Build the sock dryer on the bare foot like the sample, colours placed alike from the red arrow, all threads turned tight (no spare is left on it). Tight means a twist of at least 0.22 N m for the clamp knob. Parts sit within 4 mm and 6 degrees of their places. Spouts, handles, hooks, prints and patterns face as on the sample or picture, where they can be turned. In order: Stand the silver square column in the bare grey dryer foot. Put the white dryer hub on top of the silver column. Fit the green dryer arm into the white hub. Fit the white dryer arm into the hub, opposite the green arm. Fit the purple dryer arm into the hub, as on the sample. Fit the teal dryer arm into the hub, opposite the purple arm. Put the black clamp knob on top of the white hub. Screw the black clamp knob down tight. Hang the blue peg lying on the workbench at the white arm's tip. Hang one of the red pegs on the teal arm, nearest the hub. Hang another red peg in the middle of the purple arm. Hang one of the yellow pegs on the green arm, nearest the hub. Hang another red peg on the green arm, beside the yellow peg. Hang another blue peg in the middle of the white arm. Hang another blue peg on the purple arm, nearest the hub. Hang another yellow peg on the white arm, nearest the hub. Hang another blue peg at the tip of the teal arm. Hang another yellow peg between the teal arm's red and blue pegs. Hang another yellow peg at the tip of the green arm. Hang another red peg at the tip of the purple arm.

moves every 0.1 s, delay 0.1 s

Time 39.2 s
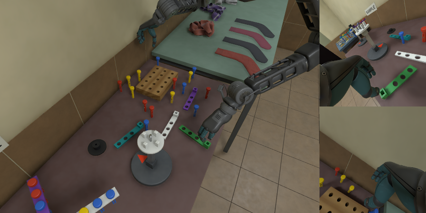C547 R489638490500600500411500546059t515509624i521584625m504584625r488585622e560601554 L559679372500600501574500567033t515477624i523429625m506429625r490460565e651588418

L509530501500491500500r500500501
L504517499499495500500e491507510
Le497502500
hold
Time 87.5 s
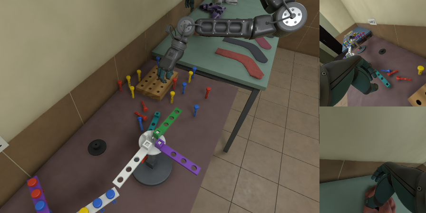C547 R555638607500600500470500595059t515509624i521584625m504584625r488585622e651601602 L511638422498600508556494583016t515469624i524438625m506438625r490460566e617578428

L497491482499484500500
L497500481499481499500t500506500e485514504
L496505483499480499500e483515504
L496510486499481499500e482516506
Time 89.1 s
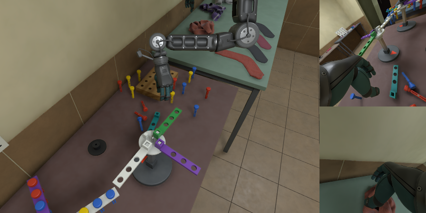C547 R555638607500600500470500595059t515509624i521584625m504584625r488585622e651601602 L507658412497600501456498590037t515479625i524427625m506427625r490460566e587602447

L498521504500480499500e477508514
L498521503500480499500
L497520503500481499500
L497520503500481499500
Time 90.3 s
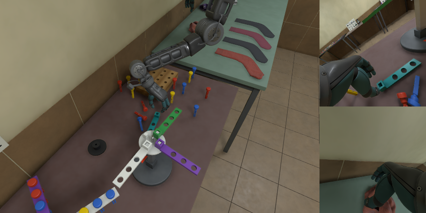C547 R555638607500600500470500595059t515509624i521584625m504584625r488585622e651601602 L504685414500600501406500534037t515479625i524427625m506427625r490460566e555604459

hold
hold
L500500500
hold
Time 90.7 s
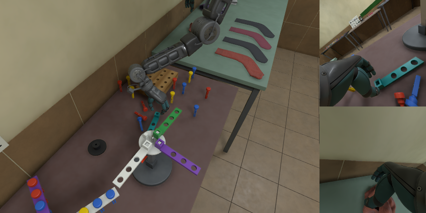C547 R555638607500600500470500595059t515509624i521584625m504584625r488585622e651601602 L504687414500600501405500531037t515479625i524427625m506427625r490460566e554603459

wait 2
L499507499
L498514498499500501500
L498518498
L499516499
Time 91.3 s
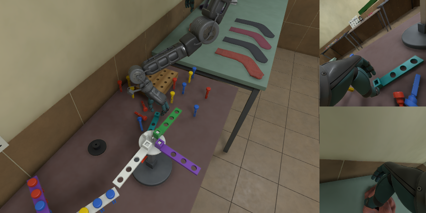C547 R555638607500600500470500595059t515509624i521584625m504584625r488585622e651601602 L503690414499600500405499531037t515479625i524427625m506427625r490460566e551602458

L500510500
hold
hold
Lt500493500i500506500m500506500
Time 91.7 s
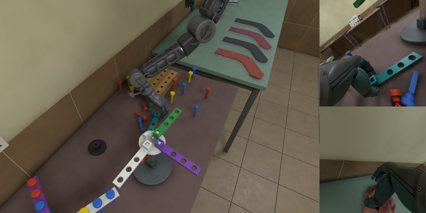C547 R555638607500600500470500595059t515509624i521584625m504584625r488585622e651601602 L503694414499600500405499531037t515479625i524427625m506427625r490460566e549601458

Lt500488500i500512500m500512500
Lt500494500i500507500m500506500
Lt501492498i499504499m500503499r500500499
Lt502483495i499506498m500506497r500500497
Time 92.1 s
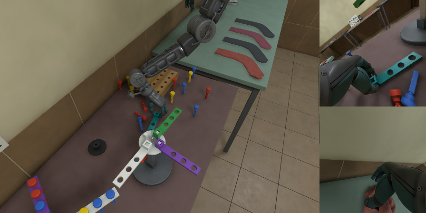C547 R555638607500600500470500595059t515509624i521584625m504584625r488585622e651601602 L503694414499600500405499531021t515471625i524435626m506435625r490460566e549601458

Lt503475491i498511496m500511495
Li499512496r500500497
Lt502477492i498513496m499512495r500500497
hold
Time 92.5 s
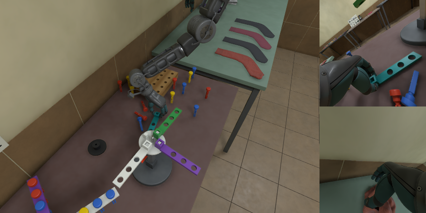C547 R555638607500600500470500595059t515509624i521584625m504584625r488585622e651601602 L503694414499600500405499531018t515469624i524435625m506435625r490460562e549601458

Lr500500497
hold
Lr500499497
L500494499500502500500
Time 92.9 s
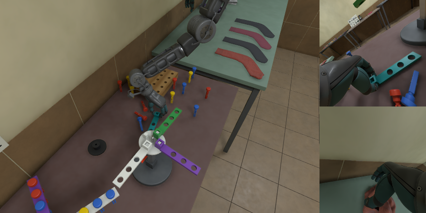C547 R555638607500600500470500595059t515509624i521584625m504584625r488585622e651601602 L503694414499600500405499531018t515469624i523435625m506436625r490460559e549601458

L499482497500505500500
L498471493500510500500t502477491r500499499
L496465489499515500500
L495463486499519500500e527503487
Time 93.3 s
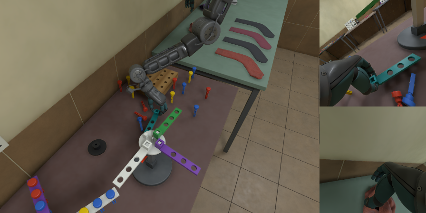C547 R555638607500600500470500595059t515509624i521584625m504584625r488585622e651601602 L502684411499600499410499543018t515469624i523435625m506436625r490458557e557604458

L495464486499520500500m500511496r500499499e526500483
L495465484500520501500
L495467483500520501500
L495467480499520500500
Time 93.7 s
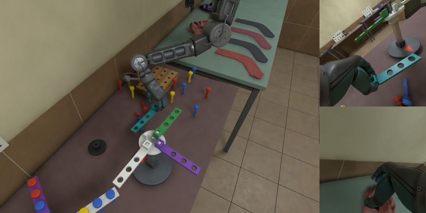C547 R555638607500600500470500595059t515509624i521584625m504584625r488585622e651601602 L500670405498600499425499567018t515468624i523435625m506435625r490457556e567603451

L495466477499521500500
L494464473499521501500
L495463469500520501500
L495462465500520501500
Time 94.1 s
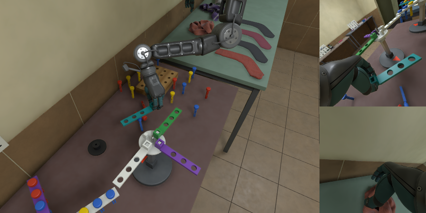C547 R555638607500600500470500595059t515509624i521584625m504584625r488585622e651601602 L498656395497600499448499585018t515468624i523435625m506435625r490457556e574600441

L495461461500520501500e515482469
L495462459499520501500e514480469
L496463459499520501500e513479472
L496467462500520501500e513480476
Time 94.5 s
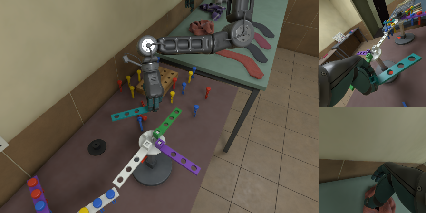C547 R555638607500600500470500595059t515509624i521584625m504584625r488585622e651601602 L496640380496600499474500596018t515468624i523435625m506435625r490457556e580592429

L496471465500520501500
L497477467500520501500
L497482470499520501500
L498488473500520501500
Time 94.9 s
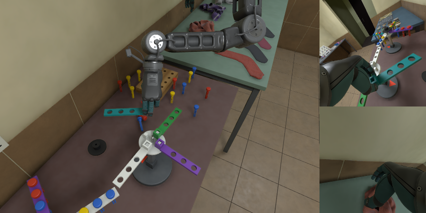C547 R555638607500600500470500595059t515509624i521584625m504584625r488585622e651601602 L495630366495600501502499600018t515468624i523435625m506435625r490457556e584585422

L498493475500520501500
L499498477500521501500
L499502479500521501500t501478492i499513496
L500506480500520501500
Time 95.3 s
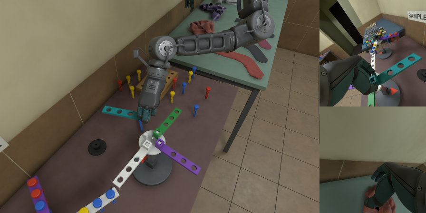C547 R555638607500600500470500595059t515509624i521584625m504584625r488585622e651601602 L494629357494600502530499595018t515468624i523435625m506435625r490457556e588581418

L499509480500520501500
L499513484500518501500
L500515488500513501500e500493494
L500513494500508501500
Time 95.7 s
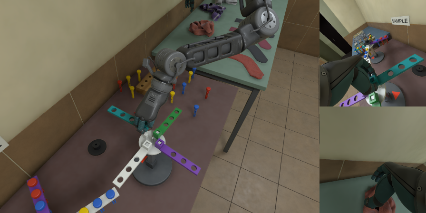C547 R555638607500600500470500595059t515509624i521584625m504584625r488585622e651601602 L494633350494600504552500585018t514469624i524436625m506435625r490457556e588578416

L500508497
hold
L500501500500500500500
hold
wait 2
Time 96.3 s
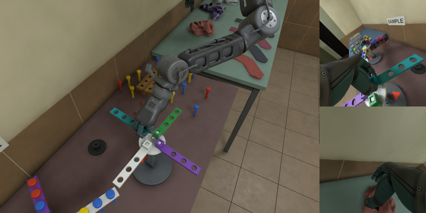C547 R555638607500600500470500595059t515509624i521584625m504584625r488585622e651601602 L494636350494600504555500584018t514469624i524436625m506435625r490457556e588577415

hold
L501503500501499502500
L501506500502498504500
L501508500502498504500
L500508501
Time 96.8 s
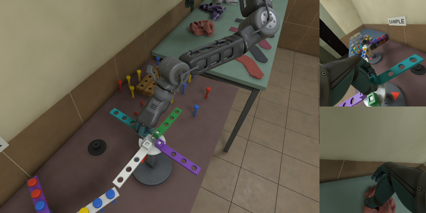C547 R555638607500600500470500595059t515509624i521584625m504584625r488585622e651601602 L494638350490599506553501585018t514469624i524436625m506435625r490457556e588579417

L499510501
L499513501t503477492m499512495
L499514501
L499512501t502483494i499509497m500509496
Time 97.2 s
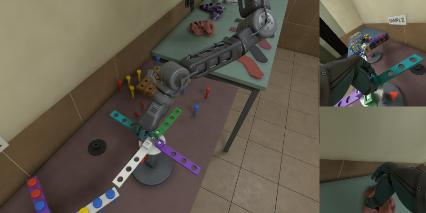C547 R555638607500600500470500595059t515509624i521584625m504584625r488585622e651601602 L494642350489599506553501585018t514469624i524436625m505435625r490457556e587580418

Lt501494498i500503499m500503499
L500503500t500501500i500499500m500499500
Lt500503500i500497500m500497500
L500500500t500504500i500495500m500495500
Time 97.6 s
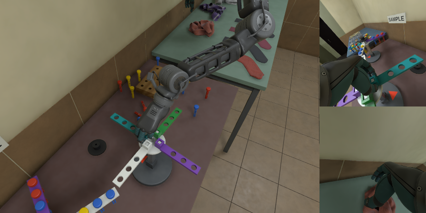C547 R555638607500600500470500595059t515509624i521584625m504584625r488585622e651601602 L493644350489599506553501585022t514471624i524434625m506434625r490457556e586581418

Lt500507500i500494500m500494500r500502504
Lt501505500i500497500r500501505
Lm500499500r500501505
Lr500501506
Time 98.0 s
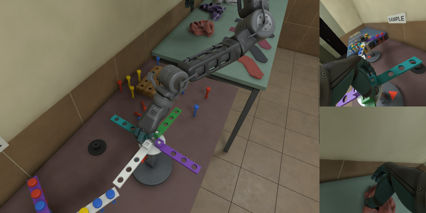C547 R555638607500600500470500595059t515509624i521584625m504584625r488585622e651601602 L493644350489599506553501585033t515477624i524429625m506428625r490459561e587581418

Lr500501505
hold
hold
L500490501
L498479503
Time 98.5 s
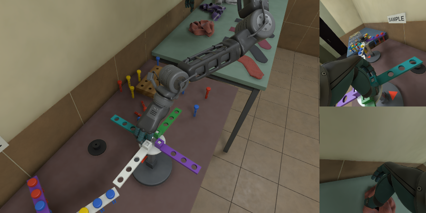C547 R555638607500600500470500595059t515509624i521584625m504584625r488585622e651601602 L493644350489599506553501585033t515477624i524429625m506429625r490460566e587580418

L494468510
L488465519499499499500
L482473528499498498500
L479486532499498498500e493501500
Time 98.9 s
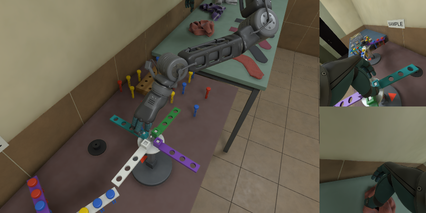C547 R555638607500600500470500595059t515509624i521584625m504584625r488585622e651601602 L490631355490599505552501585033t515477624i524429625m506429625r490460566e588579417

L483501526e493502501
L490511515
L496511506
hold
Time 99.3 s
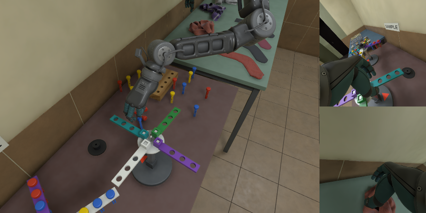C547 R555638607500600500470500595059t515509624i521584625m504584625r488585622e651601602 L484633364491600504551501586033t515477624i524429625m506429625r490460566e586581418

hold
hold
hold
B500501500
B501508500
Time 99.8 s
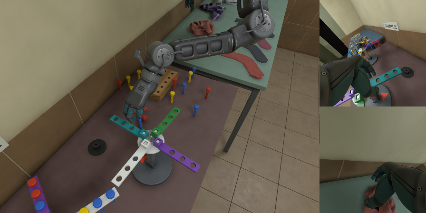C547 R555638607500600500470500595059t515509624i521584625m504584625r488585622e651601602 L484633364491600504551501586033t515477624i524429625m506429625r490460566e586581418

B504522500
L499499498 B507538500
L497497496499500500500 B509551501
L499498497 B510559501
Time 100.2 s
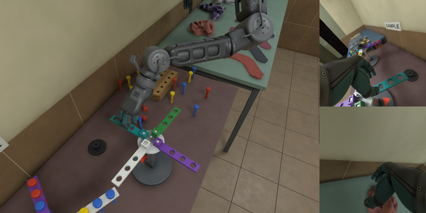C547 R549638596500600500469500595059t515509624i521584625m504584625r488585622e645601590 L478633353491600504551501586033t515477624i524429625m506429625r490460566e580581406

B511562501
B511560500
B510554500
B508543500
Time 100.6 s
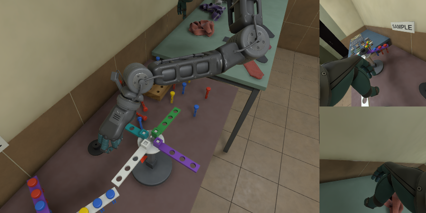C547 R537638573500600500469500595059t515509624i521584625m504584625r488585622e634601568 L467633330491600504551501586033t515477624i524429625m506429625r490460566e569581385

B505528500
B502512500
hold
hold
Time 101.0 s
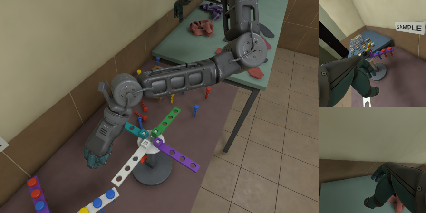C547 R534638567500600500469500595059t515509624i521584625m504584625r488585622e630601562 L464633324492600504551501586033t515477624i524429625m506429625r490460566e566581378

hold
hold
hold
hold
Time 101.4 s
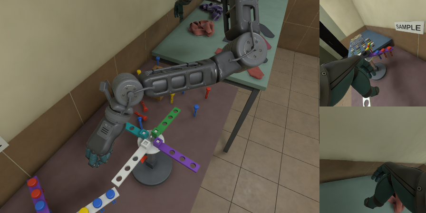C547 R534638567500600500469500595059t515509624i521584625m504584625r488585622e631601562 L464633324491600504551501586033t515477624i524429625m506429625r490460566e566581378

L496491507t500506500i500494500m500494500
L491485516
L482493529499499499500i500495500
L476512539
L474529542499498498500
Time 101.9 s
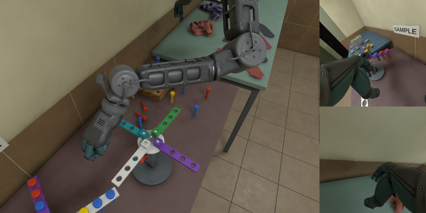C547 R534638567500600500469500595059t515509624i521584625m504584625r488585622e630601562 L459630332492600503550501586044t515483624i524423625m506423625r490460566e562583379

L476539538500498498500e476513512
L479545533499498497500
L480547531
L481548533499499498500
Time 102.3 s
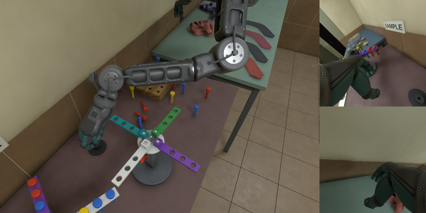C547 R534638567500600500469500595059t515509624i521584625m504584625r488585622e630601562 L450646346496600502548501588045t515483624i524423625m506423625r490460566e553588385

L482548533499498498500
L481548531499498498500
L481549529
L481550527500499499500
